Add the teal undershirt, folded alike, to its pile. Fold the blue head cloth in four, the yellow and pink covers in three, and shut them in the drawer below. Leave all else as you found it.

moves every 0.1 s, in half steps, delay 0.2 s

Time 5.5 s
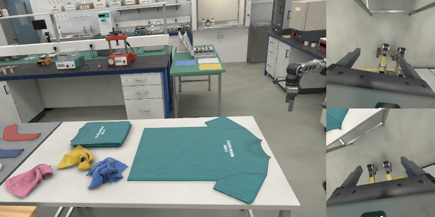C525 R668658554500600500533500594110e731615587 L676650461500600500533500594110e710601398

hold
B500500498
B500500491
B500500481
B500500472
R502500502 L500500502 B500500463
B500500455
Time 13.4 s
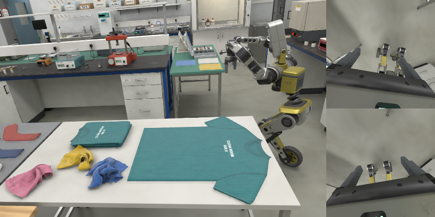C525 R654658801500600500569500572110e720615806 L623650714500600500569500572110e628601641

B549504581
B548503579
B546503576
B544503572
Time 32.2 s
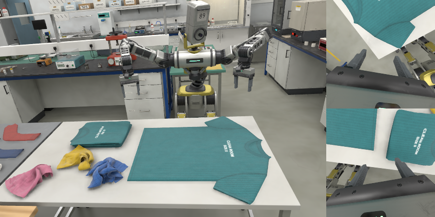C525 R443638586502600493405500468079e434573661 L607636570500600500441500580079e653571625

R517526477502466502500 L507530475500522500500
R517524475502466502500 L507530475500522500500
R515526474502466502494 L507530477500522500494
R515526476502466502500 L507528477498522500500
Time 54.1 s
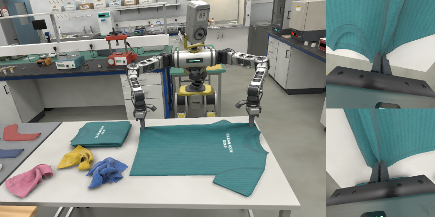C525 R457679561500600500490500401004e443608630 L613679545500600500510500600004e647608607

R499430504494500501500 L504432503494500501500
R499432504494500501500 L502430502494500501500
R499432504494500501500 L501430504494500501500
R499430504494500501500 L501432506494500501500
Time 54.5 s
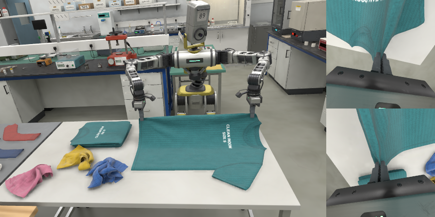C525 R457664561500600495490495401004e440601634 L614664545500600495510505599004e650601610

R501430506496500501500 L503432507494500501500
R500430508494500501500e495470515 L503430507494500499500e508470512
R500432508494500501500e495470517 L502430509494500499500e508470514
R500432510494500501500e495474515 L500430510494500501500e506472513
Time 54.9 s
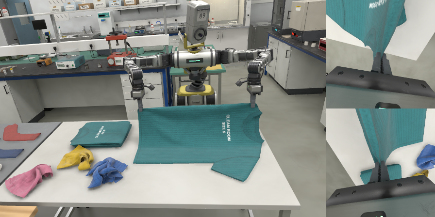C525 R457647562499600490490490401004e438594638 L614647547499600490510510599004e653594614

R500432510494500501500e498474512 L502432509494498501500
R500438508494500501500 L502438509496498501500
R500446508496500501500 L500446508496500501500
R499460506 L501460506
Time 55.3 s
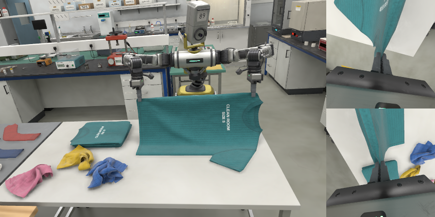C525 R457634564499599486490486401004e437590640 L614634548499599486510514599004e654590616

R499472504498500500500 L501474504498500500500
R500486502 L500486502498500500500
hold
hold
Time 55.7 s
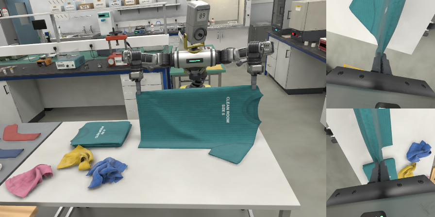C525 R457625566499599484490484402004e437587642 L615625550499599484509516598004e655587617

hold
hold
hold
hold
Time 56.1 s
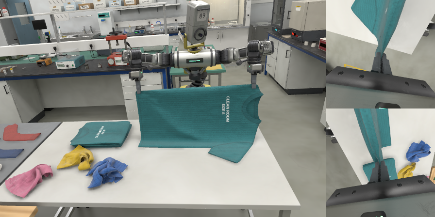C525 R457625566499599484490484402004e437587642 L614624550499599484510516598004e655587617

hold
hold
hold
hold
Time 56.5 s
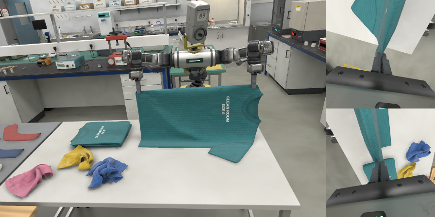C525 R457625566499599484490484402004e437587642 L614625550499599484510516598004e655587617

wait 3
R500492500e500492502 L500492500e502490502
R500478500e500478502 L500478500e502476502
R500462500e500462502 L500462500e500464500
R500452500e500454500 L500452500e500456500
R500444500e502452500 L502444500e498452500
R500452500e500456500 L502450500e500456502
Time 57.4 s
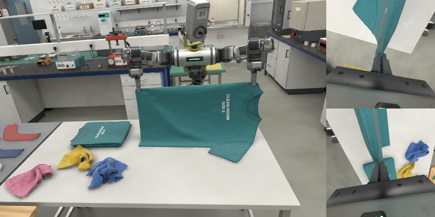C525 R457619566499599484490484402004e437580642 L614619550499599484510516598004e654580617

R498456500e500458502 L500456500e500458500
R498460500e498458502 L500462498e502458500
R498462500e497458504 L500462498e502458500
R500470500e495464503 L502470500e504462503
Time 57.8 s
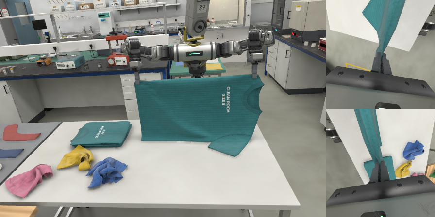C525 R457610566499599484490484402004e437572642 L614609550499599484510516598004e654572617

Re497480504
L500498500
hold
hold
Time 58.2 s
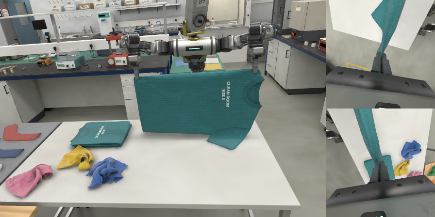C525 R457603566499599483490483402004e437565642 L615603550499599484510516598004e655565617

hold
hold
hold
hold
